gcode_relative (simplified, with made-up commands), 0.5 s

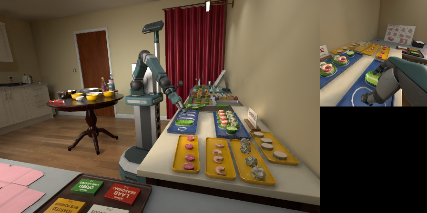R 458 600 69, -16 57 -81, 96 27 0, 41, tips 15 9 124, 15 85 126, 6 44 74. Base. Camera 1324 855 314, -88 -43 -23, -43 90 -4

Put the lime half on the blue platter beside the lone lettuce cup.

G91 G1 X-118.8 Y-5.7 Z9.3 A-8.9 B-2.6 C15.9 S40.6
